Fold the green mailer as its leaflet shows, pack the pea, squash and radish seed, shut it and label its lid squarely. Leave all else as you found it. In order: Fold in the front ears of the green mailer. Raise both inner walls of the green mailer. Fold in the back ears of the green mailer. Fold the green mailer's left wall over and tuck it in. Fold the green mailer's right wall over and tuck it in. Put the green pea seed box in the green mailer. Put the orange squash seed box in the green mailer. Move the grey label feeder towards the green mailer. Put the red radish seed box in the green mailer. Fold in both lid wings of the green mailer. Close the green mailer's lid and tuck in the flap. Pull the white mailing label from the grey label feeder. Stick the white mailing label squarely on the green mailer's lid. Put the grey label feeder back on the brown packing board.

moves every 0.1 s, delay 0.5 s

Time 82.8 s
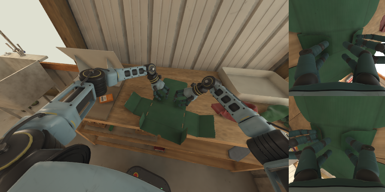C547 R553626357450584520578554469031t518479631i519526632m481528633r481479631e590575269 L531626365551584480578446469030t519521631i519475632m481471633r481521631e447563326 E522548

R537469481m500498500 L460468512m500502500
R541474479501498499500t500501500m500498499 L459474512500500501500m500503499
R535469476505490494500t500507498i500490497m500488496r500509497 L472473502501501504500m500503499
R526461472511479487500t500514495i500479492m500477491r500521492 L491469487503501509500t500499500i500502500m500504499r500499500
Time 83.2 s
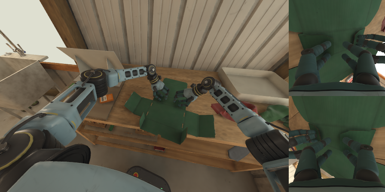C548 R555623355450584520578554469027t518479631i519522631m481525632r481479631e592574268 L529623366550584480578446469026t519521631i519479631m481475632r481521631e445561326 E522548

R514460465517466479500t500504499i500494499m500493499r500506499 L512474466506501515500t500496499i500507498m500508498r500494498
R504466458522456472500t500495502i500506503m500505503r500494503 L526486450508500520500t500499500i500501500m500502500r500499500e518468502
R497474455524448468500 L533504440510500525500m500499500e535470502
R492482455523444466500m500507502 L534519439511500527500e546477500
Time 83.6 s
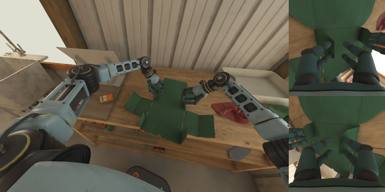C548 R565615351450584520579554470025t518480631i519521631m481523631r481479631e601571263 L519615369550584481578446469026t519521631i519479631m481477632r481521631e436558326 E522548

R488488457520442465500 L531534446510500524500
R485493459516441464500 L527545457508500519500
R482496460512440464500i500501500 L522550470505500512500
R480498460508439463500 L517550481
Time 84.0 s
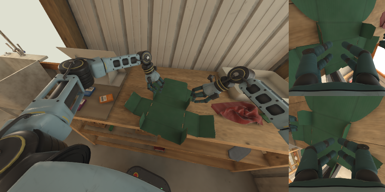C548 R570604341462590521592538508014t518484630i519514630m481514630r481486630e609566254 L522608360537592485585460466021t519519631i519482631m481482631r481519630e439549327 E522548

R478500460504439463500e500486503 L511542490
R477502461501439463500e497486508 L505532495
R476505462497439463500e492485515 L502519498
R475507462494440462500
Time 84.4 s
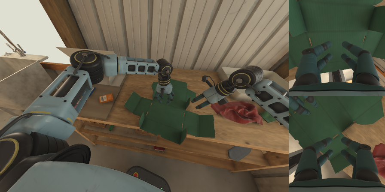C547 R568600329483595525577497564021t518481631i519518631m481519631r481482631e613562249 L531618345513599495592486464023t519520631i519480631m481480631r481520631e453547327 E522548

R474510463490441462500
R473513465487442462500e478475534 L500507499i500498501
R473514468484446464500e472460537
R476514471484452467500e467447536 Lm500499502
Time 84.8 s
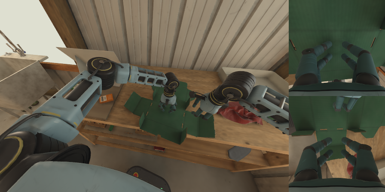C547 R561601316507596527509473596022t518481631i519519631m481519631r481482631e614559250 L535632342509600496593490463023t519520631i519481631m481480630r481520631e459553326 E522548

R483511478487464475500e468452528 Li500497502
R491507485491477483500e475464518
R496504492495488491500e487482509 Li500496502
R499502496e494492504 Li500495502m500498502
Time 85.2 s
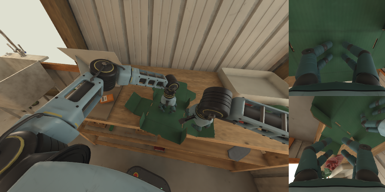C547 R555604306526593528450488586022t518481631i519519631m481519631r481482631e608553259 L535632343509600497593491463022t519520631i519482630m481481630r481520631e460553326 E522548

Lm500497503
Li500495502
Li500495502
Li500495502
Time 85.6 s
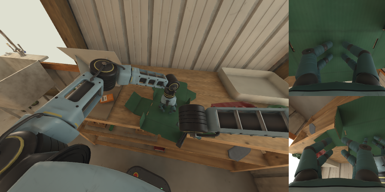C547 R550606299540587529422516560022t518481631i519519631m481519631r481482631e600540267 L535631343509600497593491463021t519520631i519482630m481481630r481520631e460553326 E522548

Li500494502
Lm500497502
R500500501
hold
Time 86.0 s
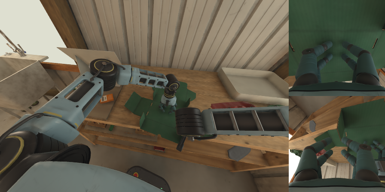C547 R550607299540587529421517559022t518481631i519519631m481519631r481482631e599539267 L535631343508600496593491463022t519520631i519481631m481480631r481520631e460553326 E522548

Li500494502
Li500493502
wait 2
R500510501t500501500i500498500m500499500r500502500
R499519501i500499500r500501500
R499528501 Li500492502
R499530501
R499523500
Lm500497502
hold
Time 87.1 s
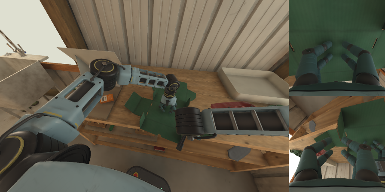C547 R550608299540587529421517559020t518482631i519518631m481519631r481482631e599540268 L535631343508600497593491463023t519520631i519481631m481480631r481520631e460553326 E522548

Rt500505500i500495500m500496500r500505500
hold
Rt500505500i500495500m500496500r500505500 Li500491501
Rt500505500i500495500m500496500r500505500
